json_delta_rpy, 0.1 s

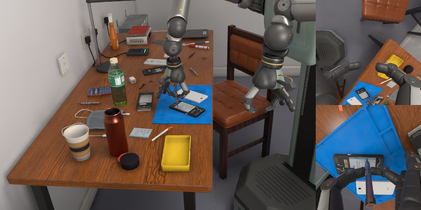R 537 -178 67, -2 -1 -100, 51 -86 0, 5, tips 0 -13 129, 23 81 144, 0 10 131, -23 81 144. L 473 287 217, 18 1 -98, 98 -2 18, 26, tips 0 23 129, 23 -102 129, 0 -21 131, -23 -102 129. Base. Camera 1066 996 770, -30 -81 -49, -92 39 -8

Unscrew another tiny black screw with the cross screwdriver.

{"right": {"position": {"x": -1.3, "y": 0.8, "z": 0.3}, "rotation": {"roll": 0.0, "pitch": 0.0, "yaw": -12.8}, "grip": 0.00}}
